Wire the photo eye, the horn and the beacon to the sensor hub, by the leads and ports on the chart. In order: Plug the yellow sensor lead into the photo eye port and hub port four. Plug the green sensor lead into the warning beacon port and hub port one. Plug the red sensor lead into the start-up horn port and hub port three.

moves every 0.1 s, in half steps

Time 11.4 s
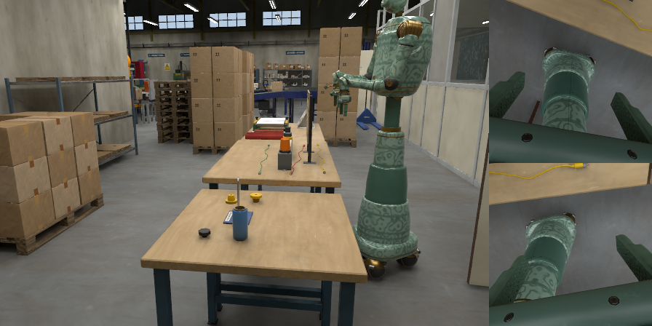C514 R673563937500600501505499600110e740513965 L666571863500600500505500600110e726518822

hold
E510494
E535480
E569460
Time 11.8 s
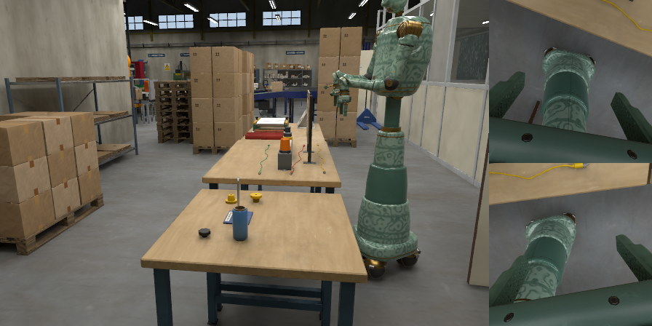C514 R673563938500600501505499600110e740513965 L666571863500600500505500600110e726518822

E601441
E620430
E621429
E603439
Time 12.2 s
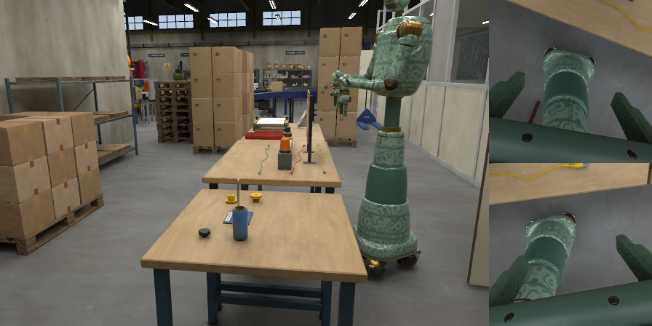C514 R673563937500600501505499600110e740513965 L666571863500600500505500600110e726518822

E570459
hold
hold
hold
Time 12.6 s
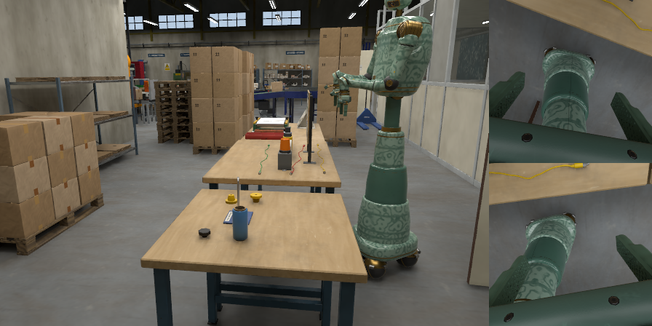C514 R673563937500600501505499600110e740513965 L666571863500600500505500600110e726518822

hold
hold
hold
R497500503502506501500 L496498489499494502500
R492500507502512501492 L492498475497488503492
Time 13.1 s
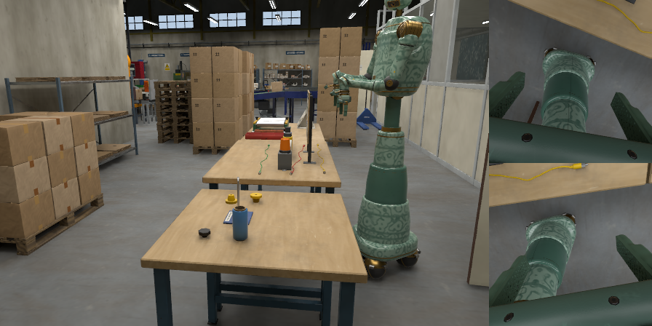C514 R673563938499600501508499600110e740513965 L665571861499600499502501600110e726518822

R484500513503520503500 L485496455497480503500
R478498518506528505487 L481494438496472505490
R475498521508534506500 L475494429495466506500
R474498523508536506494 L474494425492464507494
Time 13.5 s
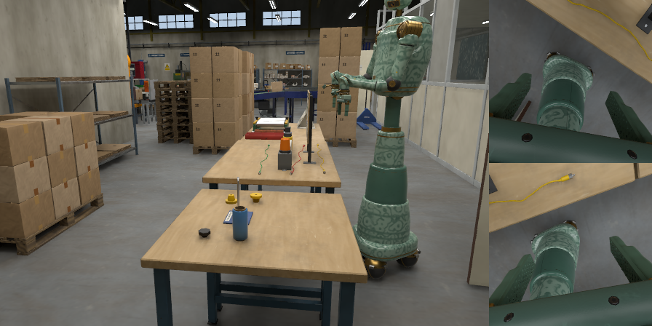C514 R668563942497600506529495596089e738513963 L661570848496600496481503598089e728519819

R474500523507536508500 L475492423492464507500
R475500524505536507493 L476492424492464507494e499502476
R475498524506536505500 L476494424494464508500
R474498525508536506494 L474494425494464508493
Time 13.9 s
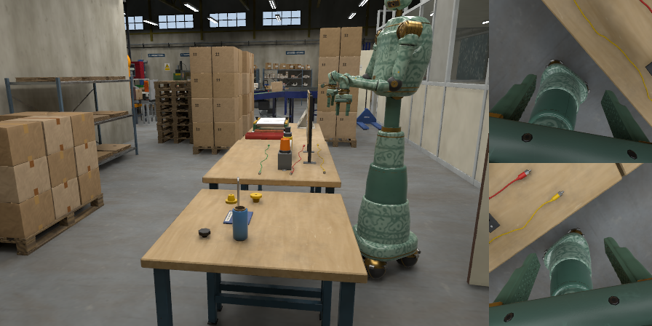C514 R663563947495599511554493584076e736514961 L655568832493599490455506589076e728519814

R474500523508536506500 L475494423494464508500
R475500524508536506493 L476492424492464507494
R475498524508536506500 L476492424492464507500
R475498524508536506494 L475492423494464508493e484496479
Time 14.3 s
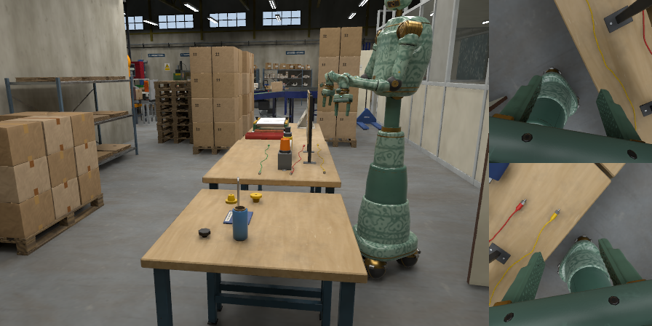C514 R657563952494598518574492566063e732514957 L650567816492598483433507574063e726519811

R475498524508536506500 L474492425494464508500e483494476
R475498521507536508494 L476492424494464508494e480494481
R477500522507536508500 L476492424494464508500e478494482
R475500524508536506493 L478492426494464508493e477492481
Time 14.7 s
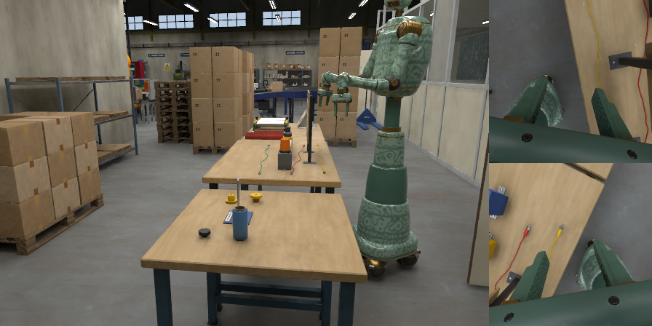C514 R652563957495597524590494543050e727514954 L645565799492597477415506552050e722518806

R477498525506536505500 L478492426492464507500e474490481
R475498524506536505494 L476492424492464507494e471488479
R477498522508536506500 L476492424495464506500
R477498522508536506494 L476492424494464508494
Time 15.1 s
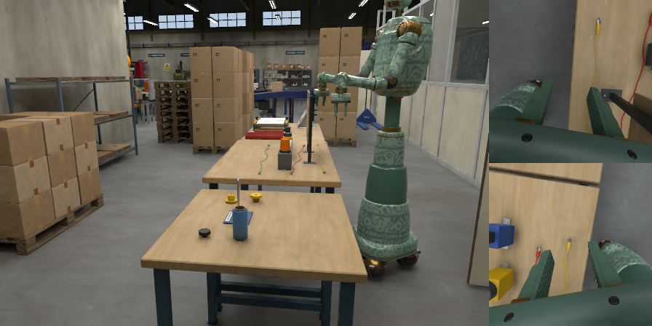C514 R647563962499595530598496517038e720513951 L640564783495596471404504527038e716515802

R478498521508534506500 L478492428494466508500
R480498522508530506500 L480492435495468506500
R486498517503524505500 L486494450496476505500
R490500510502516504500 L491496467496484505500
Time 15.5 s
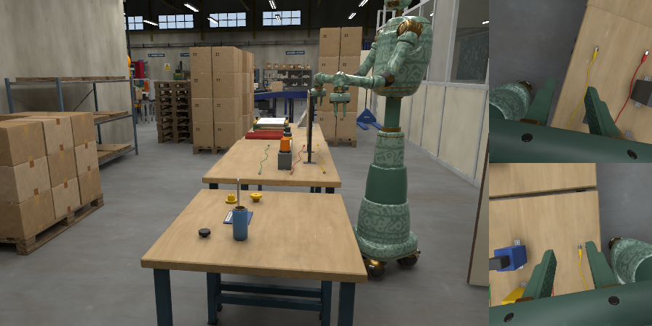C514 R643563966502594533600499496038e715510949 L636563771498594467400500507038e709512798

hold
R500498503502502501497 L501498496500498500497
L502498501500500500497
hold
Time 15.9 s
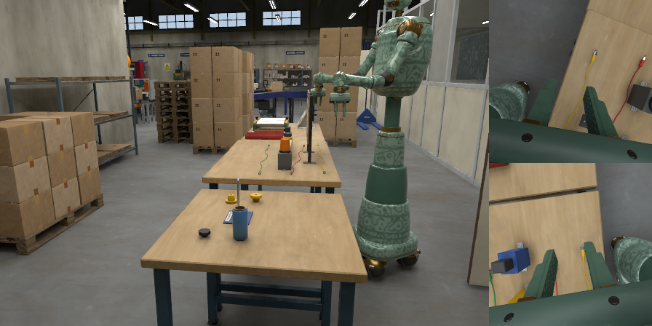C514 R642562967502594534600500494035e714510948 L636563769498594466400500505035e709511798

hold
hold
R501500498 B501503498
B504513493
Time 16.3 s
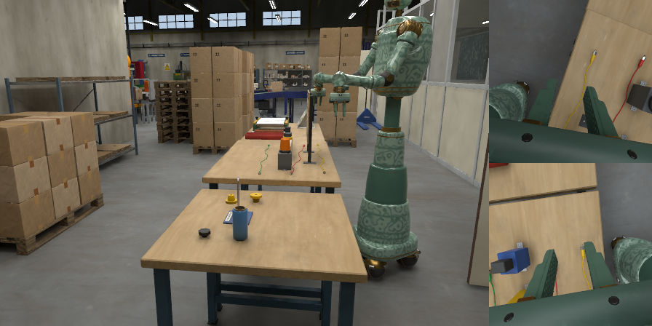C514 R642563967502594534600500494035e714510948 L635562770498594466400500505035e708511798

B507527487
B510538481
B513545478
B514547477
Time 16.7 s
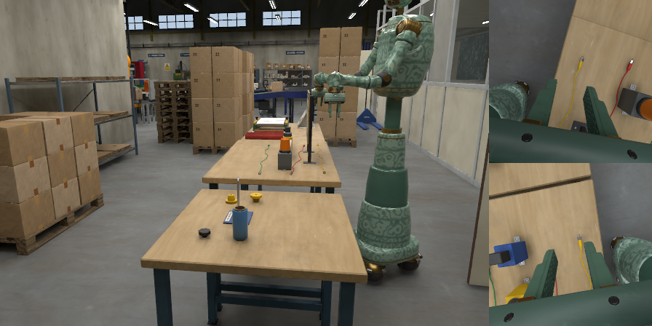C514 R642562955504594534599500489035e713510936 L624563759496594466401500511035e700511786

B512544478
B509535482
B506523488
hold
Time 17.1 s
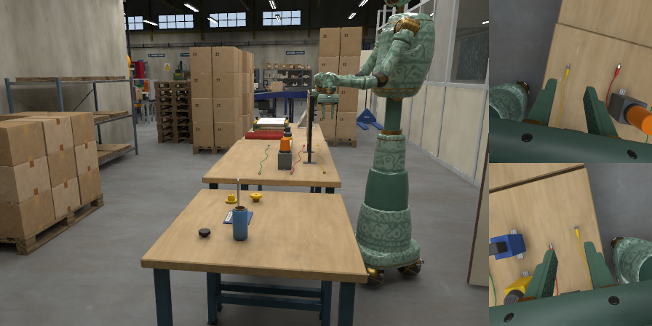C514 R642562947505594534599500484035e711510922 L614563752495594467401500515035e690511774

L504496505
hold
hold
hold
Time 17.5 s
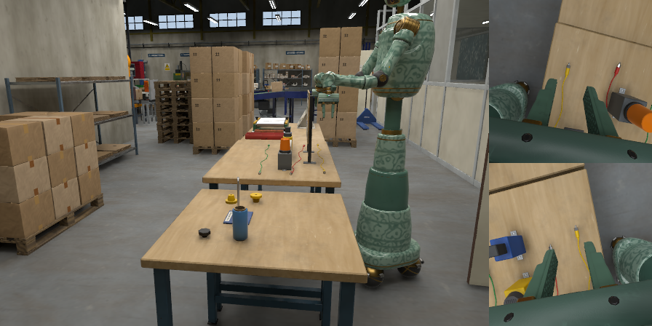C514 R642563949505594534599500484035e711510922 L615562753494594466401500515035e690511773

hold
hold
hold
R502500504
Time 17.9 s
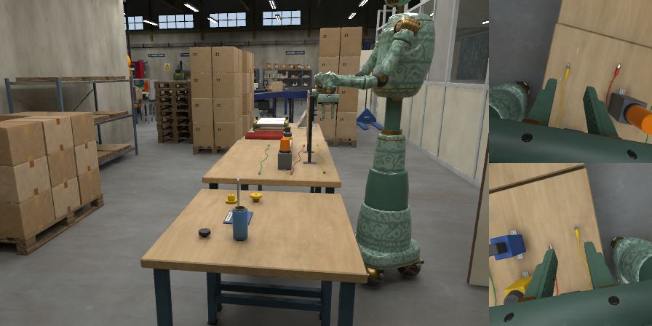C514 R642563948505594534599500484035e711510922 L615563753494594466401500515035e690511773

hold
hold
R499504497e499508490 L501506498e499506509
R501514498e498520477 L501516498e499518521
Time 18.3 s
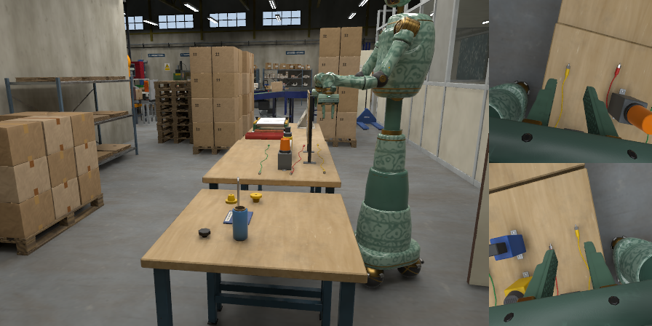C514 R642563948505594534599500484035e711511922 L615564752495594466401500515035e690512774

R503526499e497532472 L502524501e498528525
R500534500e497540472 L501532503e498536525
R500542500e495544475 L500542500e498540522
R500550500e495544475 L501552498e496542521
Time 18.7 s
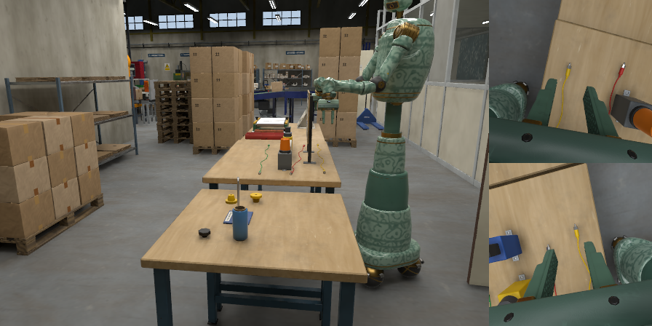C514 R642572948505594533599500484035e711518916 L615572753494594467401500515035e690519779

R500548500e495544478 L500550500e498540518
R500542500e496542483 L500542500e497540515
R500540500e497542486 L502538501e499540513
R500540500e495542485 L502540501e499540513
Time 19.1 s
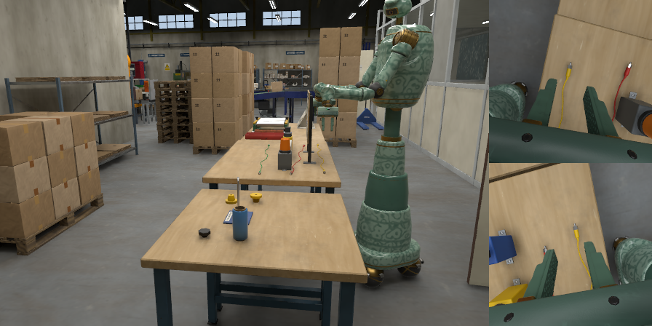C514 R642582948505594534599500484035e710528912 L615581753494594467401500515035e689527782

R500542500e495542485 L501542498e497540512
R500540500e497542486 L500540500e497540512
R501540498e497542486 L501540498e498540511
R501538498e497542486 L502540501e498540511
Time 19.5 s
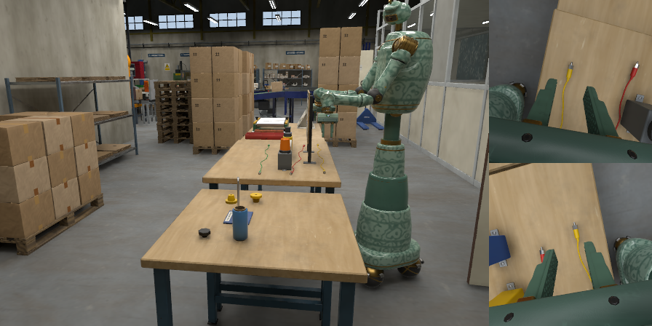C514 R642591948505594534599500484035e709536909 L615591752494594467401500515035e689536785

R502538501e497542486 L502538501e498540511
R500540500e496542488 L500540500e497540512
R500544500e496542488 L500542500e497540512
R502540501e497542486 L500540500e498540511
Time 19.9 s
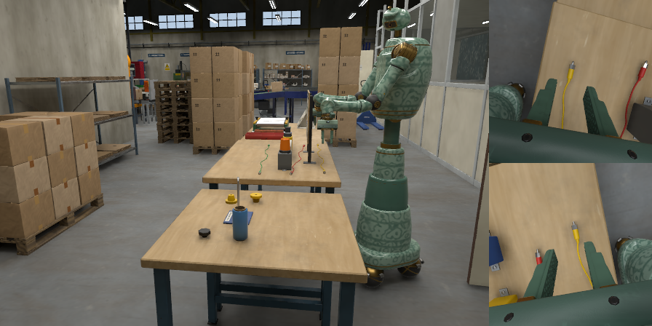C514 R642600948505594534599500484035e708545907 L615600753494594467401500515035e688545787

R501540498e497542486 L500540500e498540511
R500540500e494542487 L503540499e497540512
R500542500e494542487 L503542499e497540512
R500542500e495540485 L500542500e497540512
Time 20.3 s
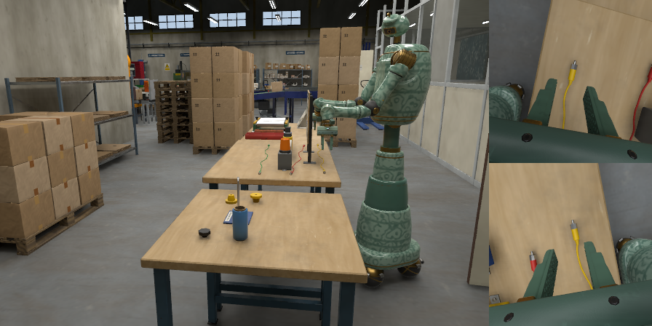C514 R642609948505594534599500484035e707554904 L615609753494594467401500515035e688553790

R502540501e494540484 L500542500e496538514
R500538500e494540484 L500540500e496538514
R500540500e493540481 L501540498e495538516
R500538500e490538479 L502536501e494538517
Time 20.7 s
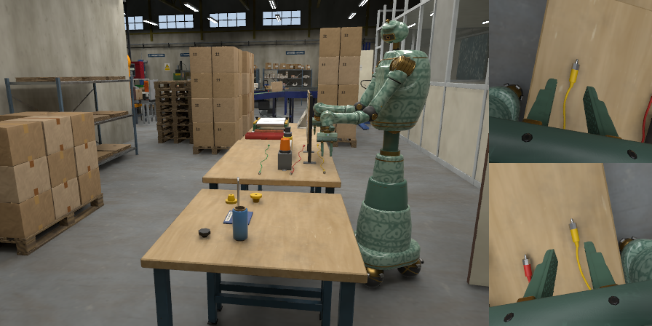C514 R642616948505594534599500484035e706563900 L615616753494594467401499516035e687562793

R501530498e489536476 L502530501e494536520
R500520500e489526476 L500520500e492526519
Re491510480 L500508500e494510517
Le496498509
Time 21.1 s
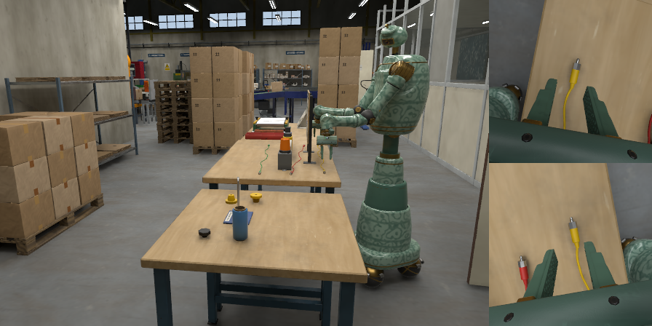C514 R642621948505594534599500484035e703568895 L614621753494594467401499516035e686567797

R503500499
hold
hold
R502512504 L498512499
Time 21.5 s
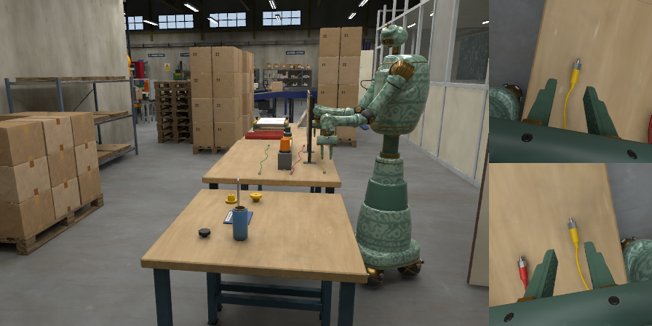C514 R642621948505594534599500484035e703568895 L615621753494594467401499516035e685567797

R504526505500500500496 L496526500500500500497
R507540507 L492540497
R509548508500500500496 L489550495500502500500
R508550510 L490550493
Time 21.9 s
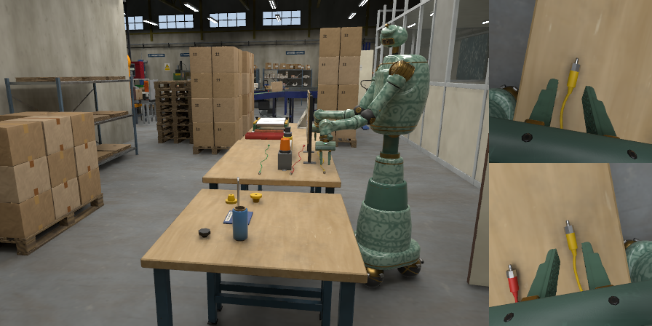C514 R643629949506594534599500484029e705569898 L613629752495594466401500516032e684567793

R506544509 L493544493
R503536509 L495536492500500500500
R502530508 L498528492500500500497
R501522506 L500520493
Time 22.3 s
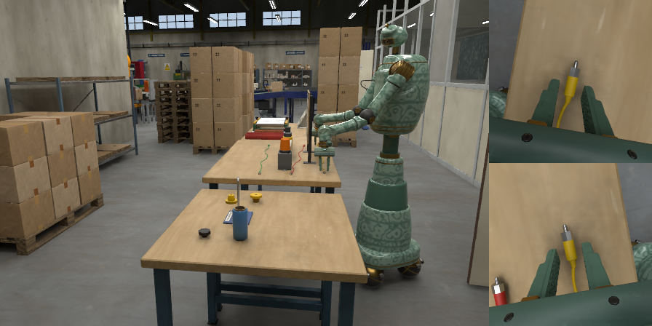C514 R644638952506594534599500484029e705569903 L612638750495594466401501516029e682566788

R501514506 L499514494
R502506504 L499508497
hold
hold
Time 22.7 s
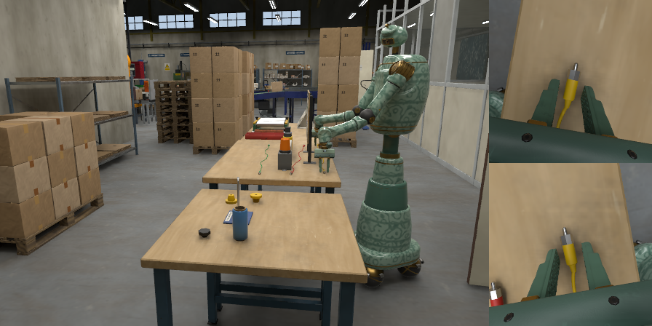C514 R644639952506594534599500484029e705569904 L611639750495594466401500516029e681565786

R500500500500500500470 L502500501500500500471
hold
hold
hold
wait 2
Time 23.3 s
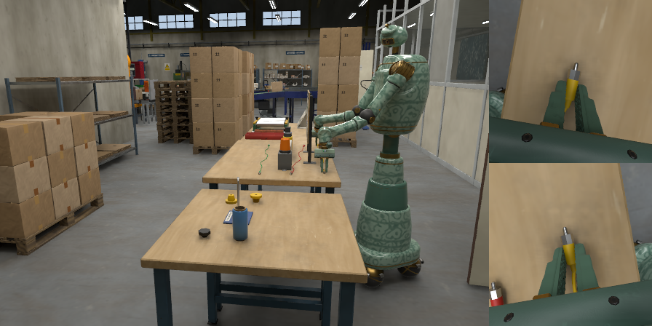C514 R644639952506594534599500484013e705569904 L612639750495594466401500516013e681565786

R501490498 L500490500
R501478498 L502478501
R503462499500496500500 L505462503500504500500
R506448499500490500500 L507450507500510500500
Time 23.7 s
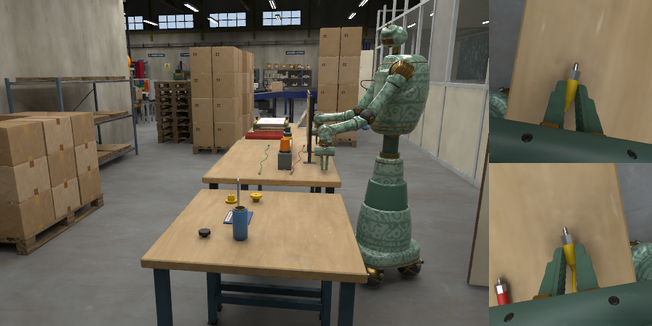C514 R644636952505594534599500484013e706569902 L612636750495594466401500517013e683566789

R508440498500482500500 L511440512500518500500
R508438498500474500500 L514438516497526501500
R511438498503468499500 L517438518497530501500
R511438498501466498500e527514491 L516438523498532499500e533514526
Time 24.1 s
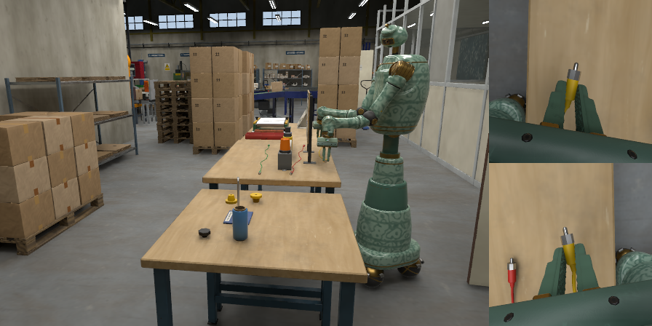C514 R646622952498594534600501503013e710571896 L614622753488594467406500534013e689569796

R514440497500466500500e529514507 L518438524500534500500e531512522
R513440499500466500500e527512510 L518438524500534500500e530512512
R511438498500464500500 L518438524500534500500e530512498
R512438496501464498500 L519440522498534499500e526514486
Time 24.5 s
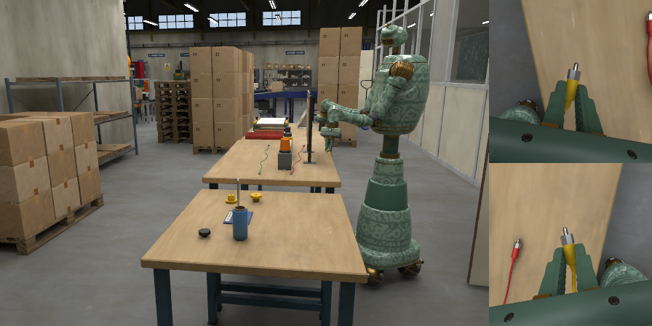C514 R649609951490594533596501529013e715574897 L618608758479593471417499556013e696572799

R512440496501466498500e509504504 L517442521498534499500e523514479
R510446495500470500500e508504513 L515446521500532500500e516508486
R508460498500478500500e504502512 L512458518500524500500e508504495
R506474499500486500500 L507472512500514500500e502502497
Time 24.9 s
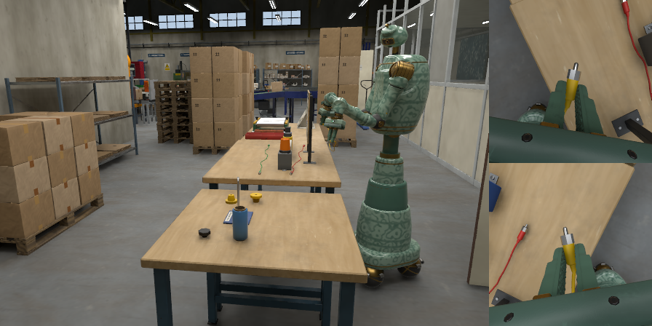C514 R651597950483594531587500549013e717575898 L622597763473593475432500573013e700574797

R503486499498492499500 L504488505501508498500e500502496
L500496500
R500500500500500500500 L500500500500500500500
hold
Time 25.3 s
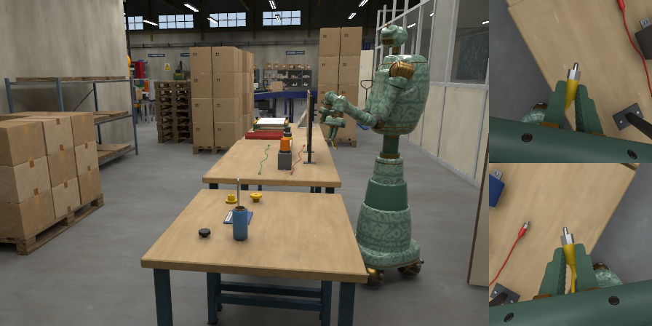C514 R651596950482594529585500552013e717575898 L622596763473593477434500575013e700574796

hold
hold
hold
hold
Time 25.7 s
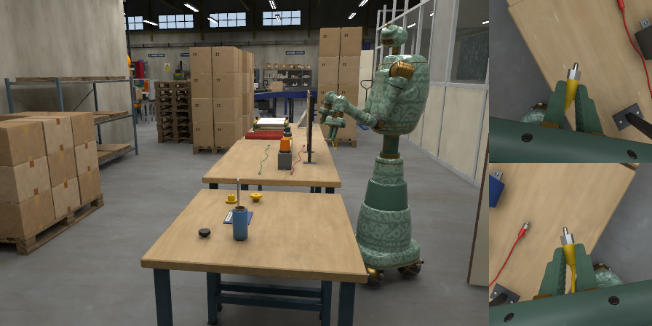C514 R651596950482594530586500552013e717575898 L622596763473593476434500575013e700574796

L501498498
hold
hold
hold
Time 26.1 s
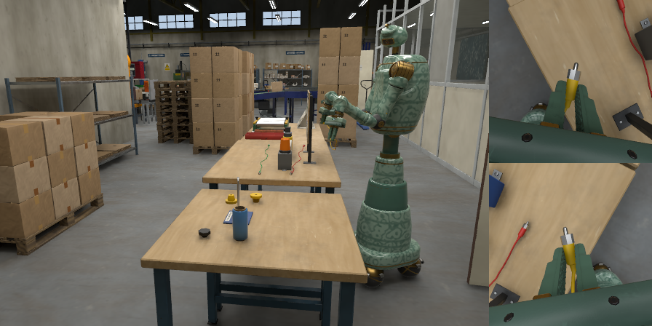C514 R651596950482594530586500552013e717575898 L622596763473593476434500575013e700574796

hold
hold
hold
hold
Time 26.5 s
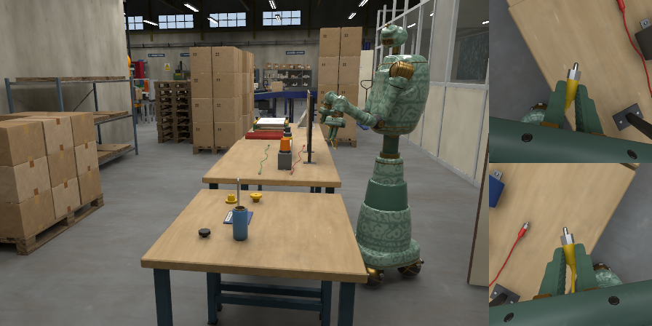C514 R651596950482594530586500552013e717575898 L622596763473593476434500575013e700574796

hold
hold
hold
hold
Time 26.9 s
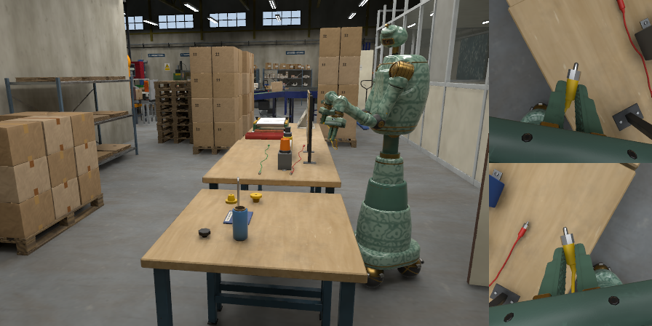C514 R651596950482594530586500552013e717575898 L622596763473593476434500575013e700574796

hold
hold
hold
hold
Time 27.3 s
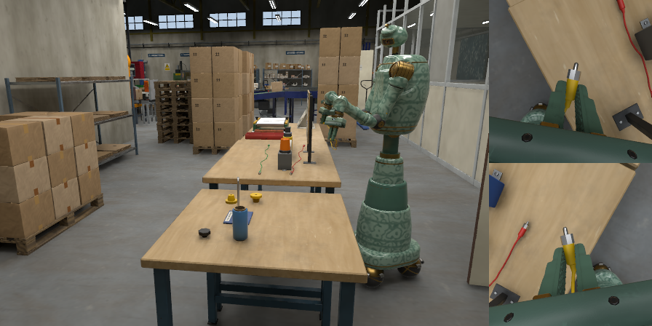C514 R651596950482594530586500552013e717575898 L622596763473593476434500575013e700574796

hold
Le503504481
Le506508461
L500500500e506508454
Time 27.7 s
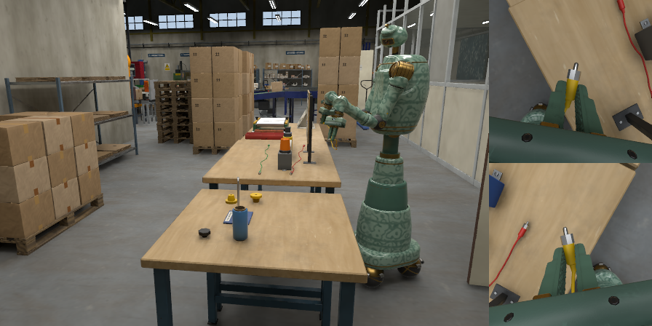C514 R651596950482594530586500552013e717575898 L622596763473593476434500575013e701575792

Le503504469
hold
hold
hold
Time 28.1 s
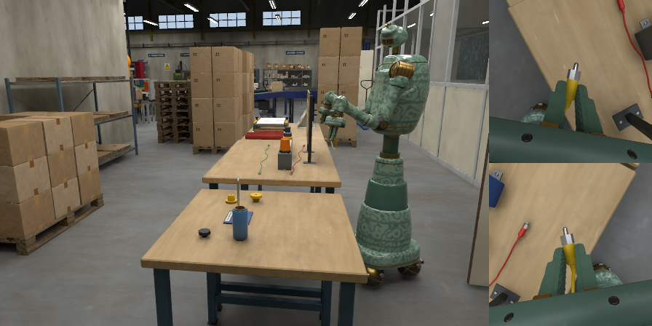C514 R651596950482594530586500552013e717575898 L622596763473593476434500575013e701575788

Re504502512
Re511506526
Re512506529
hold
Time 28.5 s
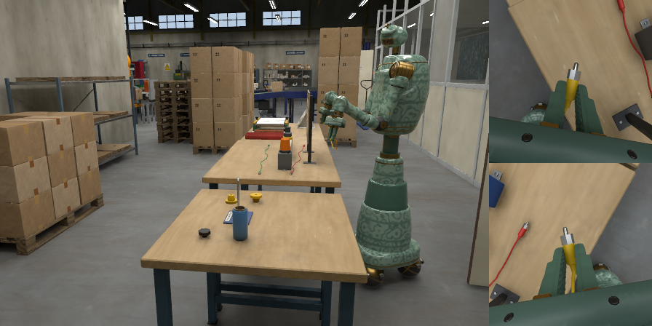C514 R651596950482594530586500552013e719576902 L622596763473593476434500575013e701576788

hold
hold
hold
B500501500
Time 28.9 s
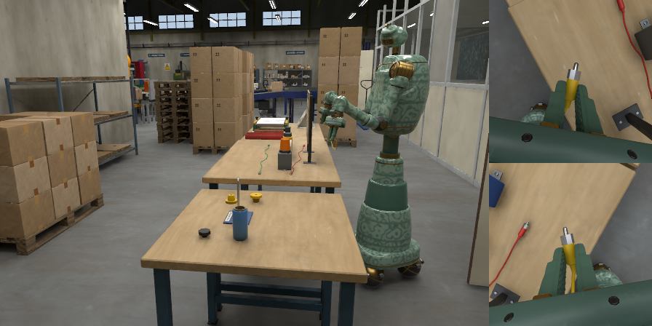C514 R651596950482594530586500552013e719576903 L622596763473593476434500575013e701576789

B500503500
B500506500
B500508500
B500510500
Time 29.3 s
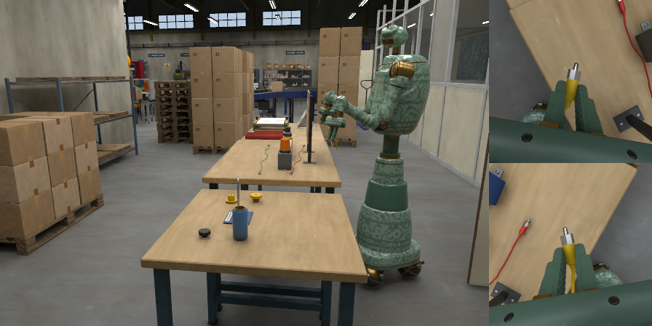C514 R651596949482594530586500552013e718576901 L622596762473593476434500575013e701576786

B500512500
B500514500
B500516500
B500519500
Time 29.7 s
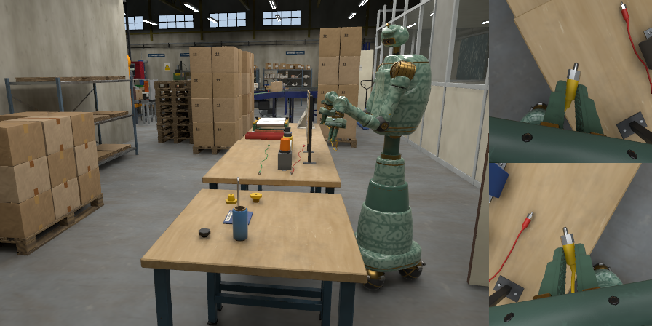C514 R650596942482594530586500552013e718576895 L621596756473593476434500575013e700576781

B500521500
B499523500
B499525500
B500527500
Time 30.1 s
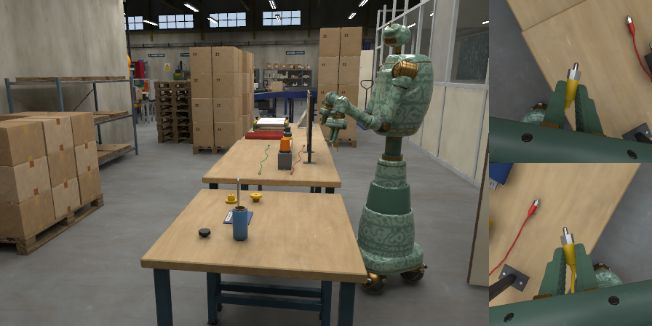C514 R649596933482594530586500552013e716576885 L620596746473593476434500575013e699576771

B500529500
B500531500
B500533500
R501498498 B500535500
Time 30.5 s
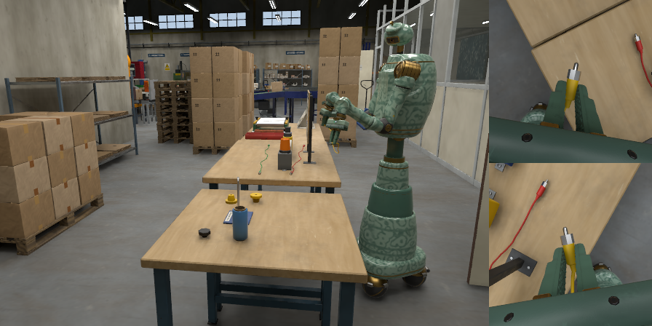C514 R647596920482594530586500552013e714576872 L617596733473593476434500575013e697576758

B500537500
B500539500
B499541500
B499542500
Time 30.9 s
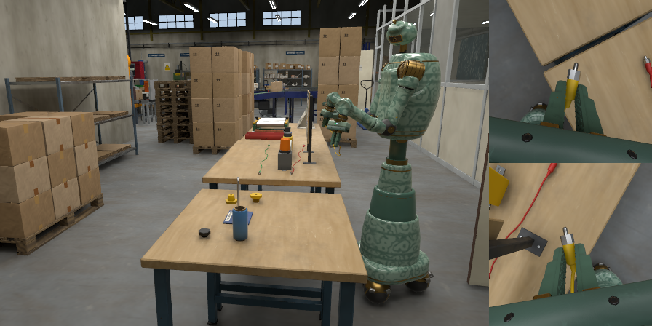C514 R644596903482594530586500552013e712576856 L615596717473593476434500575013e695576742

B500543500
B500545500
B500547500
B500548500
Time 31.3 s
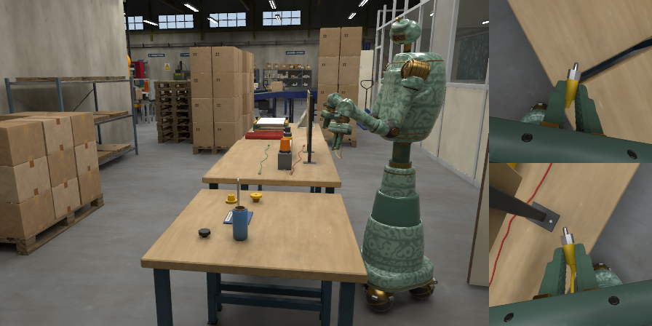C514 R642596887482594530586500552013e709576837 L613596700473593476434500575013e692576723

B499549500
B499551500
B500552500
B500553500
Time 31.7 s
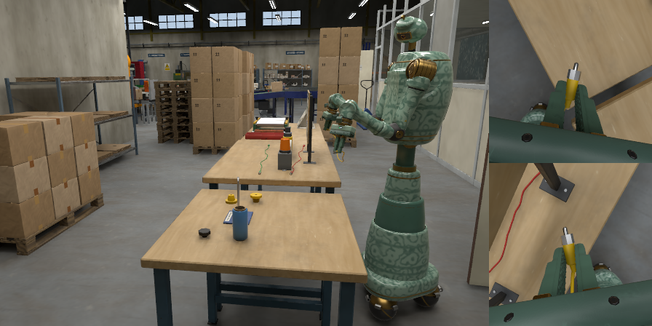C514 R639596863482594530586500552013e706576816 L609596676473593476434500575013e689576701

B499554500
B499555500
B500556500
B500557501
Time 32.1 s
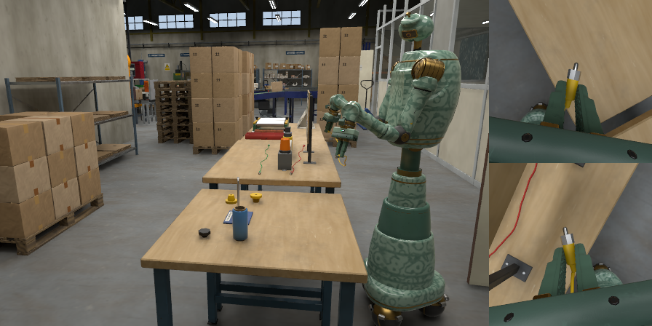C514 R635596839482594530586500552013e703576792 L606596653473593476434500575013e685576678

B500557501
B499558500
B499559500
B499559500
